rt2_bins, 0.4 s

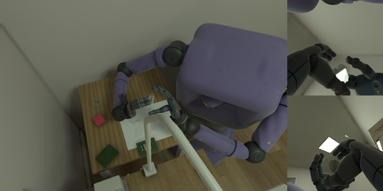R 422 -262 237, -51 80 31, 60 8 79, 60, tips 16 1 106, 26 76 107, 7 76 107. L 417 -242 239, 49 -82 28, 63 12 -77, 83, tips 17 11 104, 26 -92 107, 7 -92 107. Camera 797 -69 849, -52 -29 -81, -44 90 -4

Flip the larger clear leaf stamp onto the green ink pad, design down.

0 128 128 128 128 128 128 117 128 128 128 128 128 128 128 128 128 128 128 128 128 128 128 86 128 115 129 128 142 128 128 142 128
